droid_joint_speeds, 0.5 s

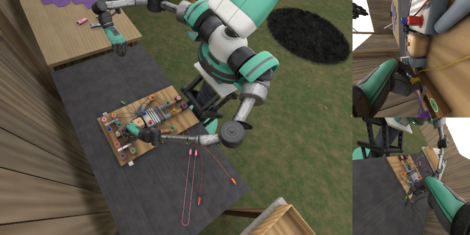R joints 75 72 -60 86 122 -95 -99, 452 -345 225, 19 8 -98, -39 92 0, 11, tips 22 31 124, 21 63 126, 5 50 120, -9 33 67, -20 34 60. L joints 81 34 -102 75 128 -16 -110, 630 46 47, 71 -14 -69, 19 98 0, 8, tips 23 -29 125, 22 -63 127, 5 -41 113, -9 -33 67, -20 -34 60. Torso joints 281. Base. Camera 671 409 928, -34 -33 -88, -83 55 12

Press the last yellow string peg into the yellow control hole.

[-0.01, 0.03, 0.00, 0.03, 0.01, 0.01, 0.00, 0.88, 0.000, 0.000, 0.000, 0.000, 0.000, 0.000, 0.000, 0.000, 0.000, 0.000, 0.000, 0.000, 0.000, 0.000, 0.000, 0.23, 0.10, -0.19, 0.21, 0.03, 0.06, 0.14, 0.88, 0.000, 0.000, 0.000, 0.000, 0.000, 0.000, 0.000, 0.000, 0.000, 0.000, 0.000, 0.000, 0.000, 0.000, 0.000, 0.002, 0.000, 0.000, 0.000]
